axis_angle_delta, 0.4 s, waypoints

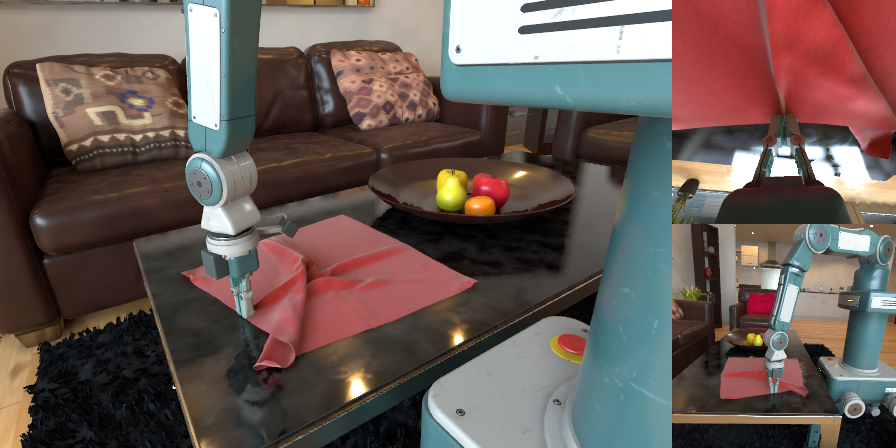R 450 220 461, 0 -1 -100, -97 -24 0, 2. Base. Camera -49 347 790, 80 -46 -38, -52 -85 -5

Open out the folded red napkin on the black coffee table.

position: 0.6 0.0 2.2; rotation: -0.06 0.05 -1.00 1.4; gripper: 0.1
base: 0.0 0.0 0.0
